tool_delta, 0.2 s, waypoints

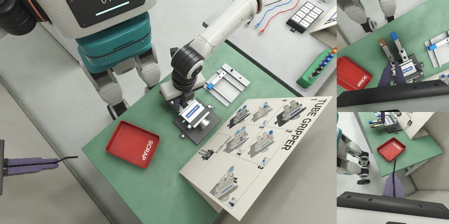R -328 561 39, 55 82 15, 25 0 -97, 4. L 56 623 260, 0 100 0, 90 0 44, 13. Base. Camera 703, 2 94 34, 100 -3 0

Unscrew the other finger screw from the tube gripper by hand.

R500500500500500500496 L499501503500500536500 B500500500
